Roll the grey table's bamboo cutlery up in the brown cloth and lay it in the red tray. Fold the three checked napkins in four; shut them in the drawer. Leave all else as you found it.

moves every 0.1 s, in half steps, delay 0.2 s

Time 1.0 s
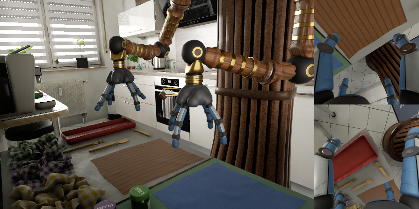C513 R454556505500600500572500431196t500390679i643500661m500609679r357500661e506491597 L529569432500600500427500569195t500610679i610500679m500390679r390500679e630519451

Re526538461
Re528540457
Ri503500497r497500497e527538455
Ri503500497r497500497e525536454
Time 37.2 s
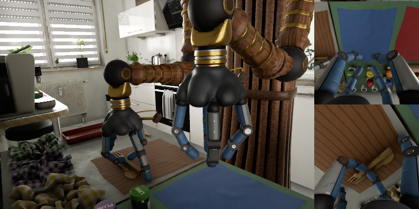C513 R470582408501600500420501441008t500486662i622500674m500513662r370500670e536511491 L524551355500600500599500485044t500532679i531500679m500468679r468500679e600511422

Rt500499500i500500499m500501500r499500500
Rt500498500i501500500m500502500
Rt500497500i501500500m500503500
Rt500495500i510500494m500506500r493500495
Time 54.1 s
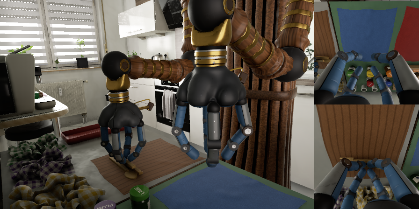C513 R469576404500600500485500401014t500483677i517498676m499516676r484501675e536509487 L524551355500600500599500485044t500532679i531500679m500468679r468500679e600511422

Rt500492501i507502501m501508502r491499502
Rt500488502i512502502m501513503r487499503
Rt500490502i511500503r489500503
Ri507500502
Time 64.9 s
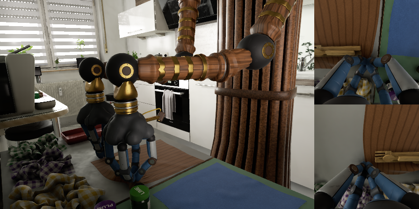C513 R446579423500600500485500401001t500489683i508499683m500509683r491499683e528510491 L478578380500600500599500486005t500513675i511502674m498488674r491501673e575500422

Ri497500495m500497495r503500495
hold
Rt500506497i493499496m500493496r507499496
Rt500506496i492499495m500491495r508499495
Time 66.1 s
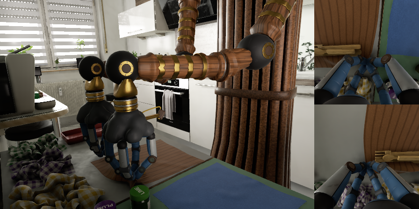C513 R446578423500600500488500401005t500488680i512500680m500512680r488500680e528510491 L478577380500600500599500486005t500513675i511502674m498488674r491501673e575500422

R503496497500470500500
R501496498500468500500i502500500m500502500
R501498498500468500500
R503500499498468499500i499500500
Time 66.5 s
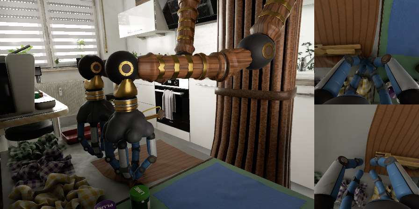C513 R446577422500600500508500400037t500472679i528500679m500528679r471500679e527510491 L478577380500600500599500486005t500513675i511502674m498488674r491501673e575500422

R503500497498468499500t500501500m500499500r501500500
R503502499500468500500
R503504499500468500500
R503504499500470500500
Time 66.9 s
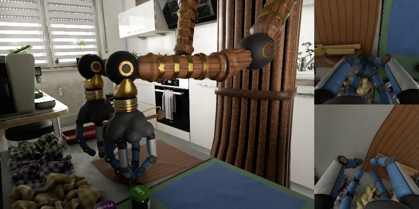C513 R447576421500600500533500405037t500471679i528500679m500528679r471500679e526510492 L478577380500600500599500486005t500513675i511502674m498488674r491501673e575500422

R502504501500474500500
R502504501500480500500
R502504501498486499500
R502502501497492501500
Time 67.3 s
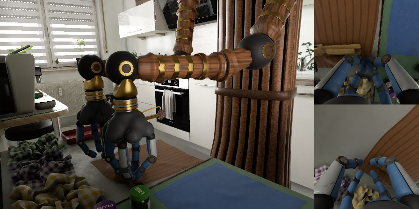C513 R447577420501600500554500416036t500472679i528500679m500528679r472500679e525510492 L478577380500600500599500486005t500513675i511502674m498488674r491501673e575500422

hold
R501500503500500500500
hold
hold
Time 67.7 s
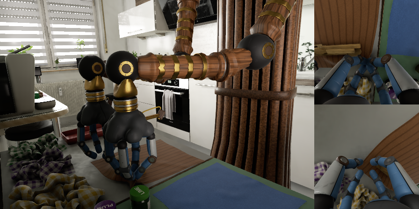C513 R447577420500600500560500420036t500472679i528500679m500528679r472500679e525510493 L478577380500600500599500486005t500513675i511502674m498488674r491501673e575500422

R501506503
R501512503
R500516504
R500518504
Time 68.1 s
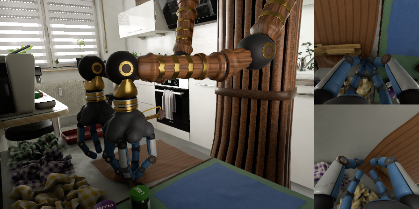C513 R447578420500600500559500420036t500472679i528500679m500528679r472500679e525510492 L478577380500600500599500486005t500513675i511502674m498488674r491501673e575500422

R501514503
hold
hold
hold
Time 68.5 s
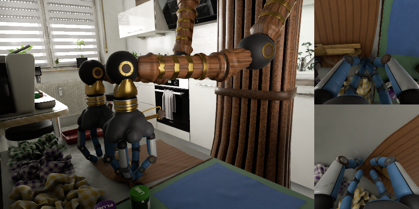C513 R447581420500600500559500420036t500472679i528500679m500527679r472500679e525510493 L478577380500600500599500486005t500513675i511502674m498488674r491501673e575500422

hold
R500502504
R500506504
R501508503
R501510503
hold
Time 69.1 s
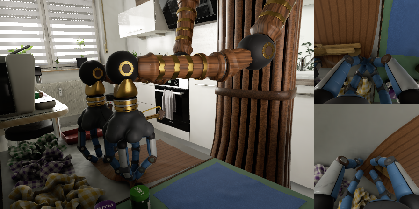C513 R447581420500600500559500420036t500472679i528500679m500527679r473500679e525510493 L478577380500600500599500486005t500513675i511502674m498488674r491501673e575500422

hold
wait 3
Rt500501500i498500501m500499500r501500501
Rt500504498i496500498m500495498r504500498
R500508504t500507497i491500496m500490496r510500496
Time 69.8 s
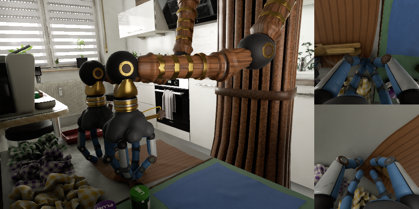C513 R447581420500600500559500420036t500473679i528500678m500527679r473500678e525510493 L478577380500600500599500486005t500513675i511502674m498488674r491501673e575500422

Rt500500501i501500501m500500501r499500501
Rt500499502i501500502m500501502r498500502
R503506503500500500500t500500501i499500500m500498499r501500500
Rt500507497i490500495m500488494r511500495
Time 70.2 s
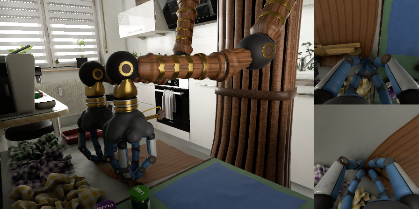C513 R447582420500600500559500420025t500478677i522500676m500522677r479500676e525510493 L478577380500600500599500486005t500513675i511502674m498488674r491501673e575500422

R502510505t500509496i487500494m500486493r513500494
Rt500505498i493500497m500493497r507500497
R501506503t500491504i509500505m500511505r490500505
Rt500491505i510500506m500511506r490500506
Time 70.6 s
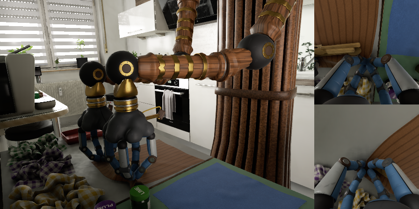C513 R447582420500600500559500420011t500483675i515500674m500514673r486500674e525510493 L478577380500600500599500486005t500513675i511502674m498488674r491501673e575500422

R501508503t500490506i509500505r491500505
Rt500494503m500505503
Rt500500501i499500500m500498499r501500500
R500512506t500504498i493500497m500492496r507501497
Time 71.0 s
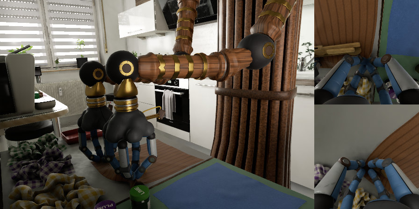C513 R447582420500600500559500420021t500480677i520500677m500521677r481500677e525510492 L478577380500600500599500486005t500513675i511502674m498488674r491501673e575500422

R500510506t500506497i490500495m500490495r510501495
Rt500507496i489500494m500489494r511500494
Rt500509496i487500493m500487493r513500493
R503506503
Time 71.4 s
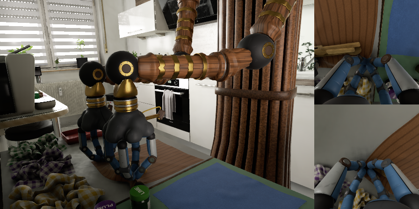C513 R447582420500600500559500420012t500484675i514500675m500515674r486500675e525510493 L478577380500600500599500486005t500513675i511502674m498488674r491501673e575500422

hold
R502508505t500505497i493501496m500493496r510499494
Rt500503498i496501498m500495498r508499496
Rt500502500i498501500m500498500r505499498
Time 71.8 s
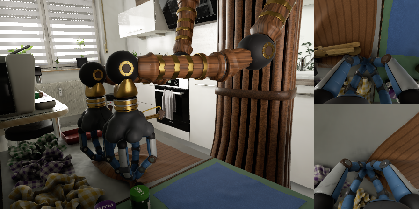C513 R447582420500600500559500420004t500487675i509499673m500510672r488501674e525510493 L478577380500600500599500486005t500513675i511502674m498488674r491501673e575500422

R502510505t500501500i499501500m500499500r504499499
Rt500503499i497501498m500496498r506499497
R502510505t500505497i493501496m500493496r510499494
Rt500506496i492501495m500491495r511499493
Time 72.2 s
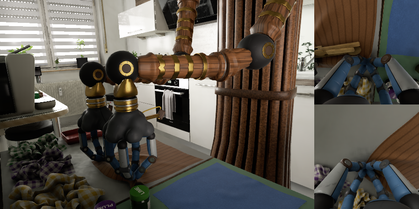C513 R447582420500600500559500420004t500487675i510499673m500511673r488501675e525510493 L478577380500600500599500486005t500513675i511502674m498488674r491501673e575500422

Rt500507496i490501494m500490494r513499492
Ri490501494m500490494
R502508505t500507496
hold
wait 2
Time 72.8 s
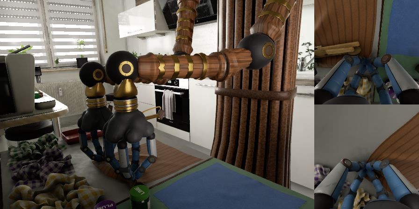C513 R447582420500600500559500420003t500487675i510499673m500510673r488501674e525510493 L478577380500600500599500486005t500513675i511502674m498488674r491501673e575500422

R502510505
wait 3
R502508505
hold
R502510505
hold
hold
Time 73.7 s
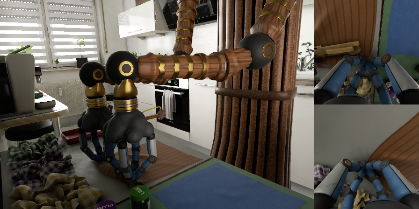C513 R447582420500600500559500420003t500487675i509499673m500510673r488501674e525510493 L478577380500600500599500486005t500513675i511502674m498488674r491501673e575500422

R502506505
R502504505
R502498505 L501498503
R504494506
R504490506 L502496505
R502486505 L502494505
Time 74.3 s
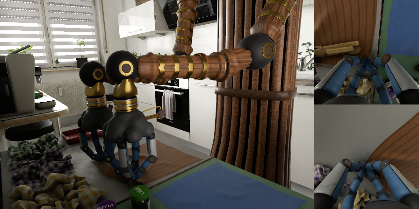C513 R447582420500600500559500420003t500487675i509499673m500510673r488501674e525510493 L478577380500600500599500486005t500513675i511502674m498488674r491501673e575500422

R502484505 L502494505
R504486506 L502494505
R504488506 L504492506
R506488507 L506488507
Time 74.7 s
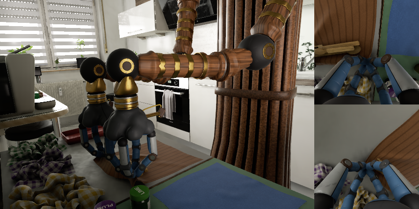C513 R448578421500600500559500420003t500487675i510499673m500510673r488501674e526511494 L478575381500600500599500486005t500513675i511502674m498488674r491501673e575501422

R507488509 L508486507
R507490509 L508486507
R507492509 L507486509
R507492509 L507484509
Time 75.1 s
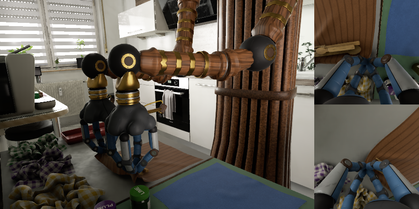C513 R450575422500600500559500420003t500487675i510499673m500510673r488501674e527511495 L480572382500600500599500486005t500513675i511502674m498488674r491501673e577502423

R507492509 L507486509
R509492510 L509490510
R509492510 L511492511
R509494510 L511492511
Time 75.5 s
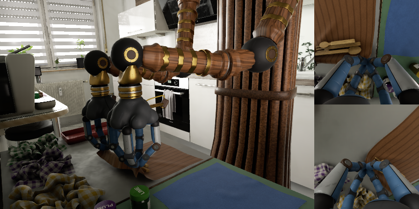C513 R451573423500600500559500420003t500487675i510499673m500510673r488501674e527512497 L481569383500600500599500486005t500513675i511502674m498488674r491501673e578503424

R511494511 L509494510
R511494511 L511494511
R511496511 L513492511
R511496511 L513494511
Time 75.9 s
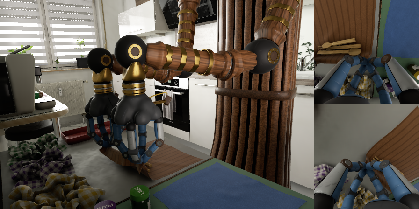C513 R453571425500600500559500420003t500487675i510499673m500510673r488501674e528513499 L483567385500600500599500486005t500513675i511502674m498488674r491501673e580504425

R513494511 L513496511
R512496513 L513496511
R510498513 L513496511
R509498510i490501494 L511500511
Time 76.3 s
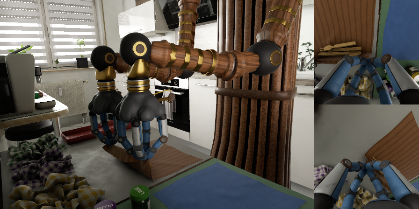C513 R456570427500600500559500420003t500487675i510499673m500510673r488501674e530514502 L486566387500600500599500486005t500513675i511502674m498488674r491501673e583506426

R508500507 L508500507
R506500507 L507500505
hold
L501500503
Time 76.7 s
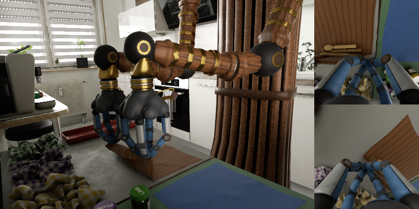C513 R458570428500600500559500420003t500487675i509499673m500510673r488501674e531515504 L488565388500600500599500486005t500513675i511502674m498488674r491501673e585507428

R500502504
hold
hold
hold
hold
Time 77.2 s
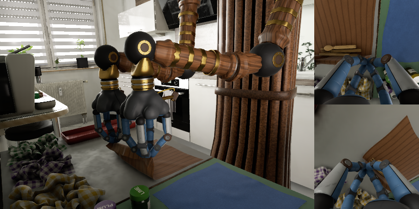C513 R458570429500600500559500420003t500487675i509499673m500510673r488501674e531515505 L489566388500600500599500486005t500513675i511502674m498488674r491501673e586507428

hold
R503502503 L502500505499500502500
R504502506497500501500 L506502507499502504500
R505502509496500505500 L507502509496502505500
R509502510495500507500 L511504511496500505500
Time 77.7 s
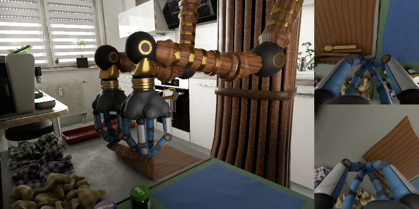C513 R458570429500600499559500420003t500487675i509499673m500510673r488501674e531515506 L489566389499600499599501485005t500513675i511502674m498488674r491501673e587508428

R511504511495500507500 L513506511495500507500
R511506511495500507500 L515506512493500508500
R512506513494500509500 L515508512493500508500
R510506513493500508500 L513508511495500507500
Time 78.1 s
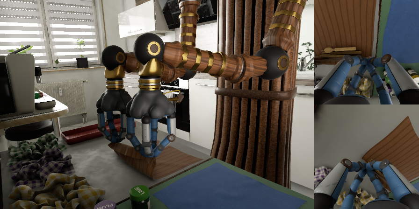C513 R460570430495600497559500420003t500487675i509499673m500510673r488501674e533516510 L491566390495600496599505485005t500513675i511502674m498488674r491501673e591510430

R510506513493500508500 L513508511495500507500
R511506511493500508500 L513508511493500508500
R511508511494500509500 L513510511493500508500
R510508513494500509500 L513510511494500509500
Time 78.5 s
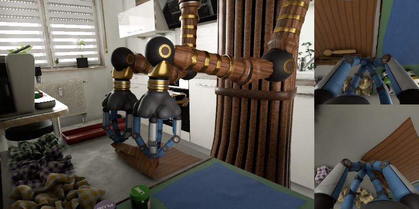C513 R462571432489599492560500420003t500487675i509499673m500510673r488501674e535518519 L494568392489599492598510485005t500513675i511502674m498488674r491501673e598513434

R509508510493500508500 L511510511494500509500
R509510510493500508500 L511510511493500508500
R509510510493500508500 L511512511492500510500
R509508510492500510500 L512514509492500510500
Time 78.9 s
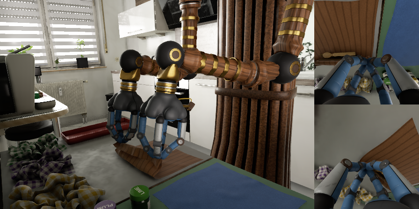C513 R464573434482598487559500420003t500487675i509499673m500510673r488501674e537519528 L496570394483598487598515484005t500513675i511502674m498488674r491501673e605516438

R510510513492500510500 L512514509492500510500
R508512512492500510500 L511514511494500510500
R507512509494500510500 L509514510494500510500
R508512507494500509500 L510514508492500510500
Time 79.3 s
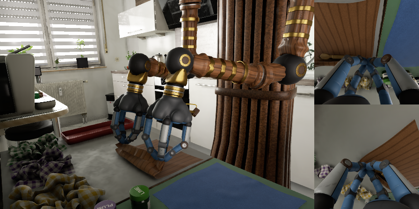C513 R466575436474595481559500420003t500487675i509499673m500510673r488501674e539518539 L499573396474595481596523483005t500513675i511502674m498488674r491501673e615518443

R508512507493500508500 L510516508492500510500t500503504i509498505m502491505r494499506
R507510509492500510500 L508516507492500510500
R507512509491500512500 L508514507492500510500t500501503r496499505
R504510506493500508500 L505510509494500509500t500497501r502500501
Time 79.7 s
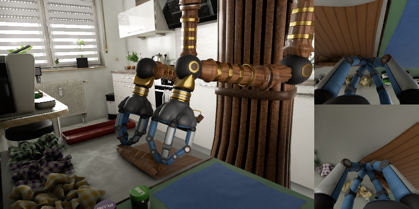C513 R467577436469592477559500419003t500487675i509499673m500510673r488501674e540518544 L500576397468592477594528482010t500515677i514501676m499484676r489500676e621518446

R502506505497500503500 Lt500495500r504500500
L499502502t500495500r505500500
Lt500495500r505500500
L501500503t500494500r506501500
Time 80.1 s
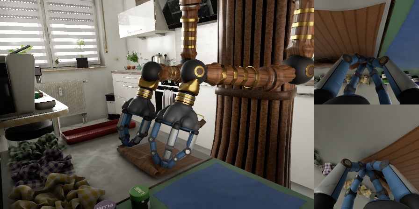C513 R468578437464590474559500420003t500487675i509499673m500510673r488501674e541517550 L501577397464590474593532481013t500512679i520500679m500479679r488499679e626519448

Lt500493499r508501501
Lt500492500r509502500
Lt500490497i494500497m500506497r511502494
Lt500486491i485500493m500515493r522503489
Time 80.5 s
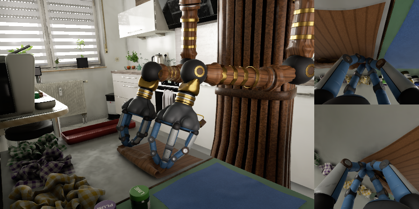C513 R468578437465590474559500420003t500487675i509499673m500510673r488501674e541517550 L501577397464590474593531481010t500509682i520500679m500479679r490497684e626519448

R501502503499500502500 Lt500481487i478500488m500523488r530504483
R505506504496500505500 Lt500482487i480500489m500521488r531505482
R506510507495500507500 Li483500490m498517490
R508512507495500507500t500507496 Lm497517490
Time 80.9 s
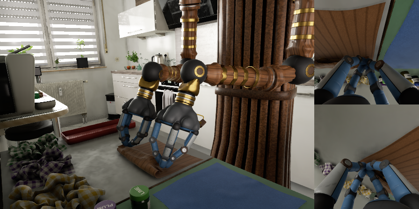C513 R468578437464589473559500420003t500487675i509499673m500510673r488501674e541517550 L501577397464590474593531481000t500506680i512500676m503486676r493495682e626519448

R506510507494500504500 Lt500484489r525505480
R502506505497498503500 Lt500489493i490500495m497510495r517504486
Lt500496497i500499500m497500500r507504493
R502502501500500500500 Lt500497497i502499501m498497501r506503495
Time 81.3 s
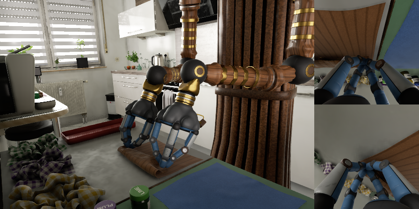C513 R470580438460587470559500420003t500487675i509499673m500510673r488501674e542516555 L501577397464590474593531481000t500506680i512500676m503488676r493495682e626519448

Lt500497497
R499500502 Li500499500
Lt500497498r507503496
hold
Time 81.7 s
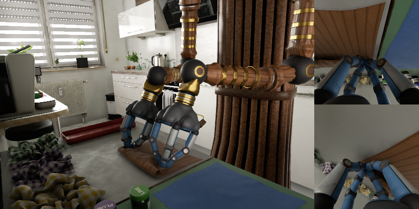C513 R470580438460587470560500420003t500487675i509499673m500510673r488501674e542516555 L501577397464590474593531481003t500508679i515500677m503485677r491495680e626519448

R499500504 Lt500500499i500500502m498499502r502502499
R497500503 Lt500501500m498500502
Li499500501m498501501r502502499
Lt500499500i496500500m499504500
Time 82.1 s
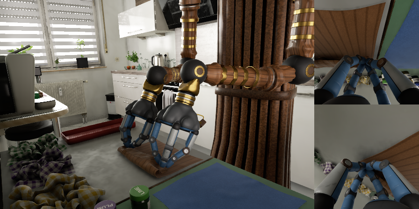C513 R469580438460587470560500420003t500487675i509499673m500510673r488501674e542516555 L501577397464590474593531481006t500509679i515499678m502483678r490496681e626519448

Li495500500m499505500
R501502503 Lt500505499i499500499m499503499r495501498
Rt500502498i496501497m500496497r507499495 Lt500513500i505500499m499496499r490501499
Rt500492502i509501503m500509503r494499501 Lt500514500i511500499m499490499r484501500
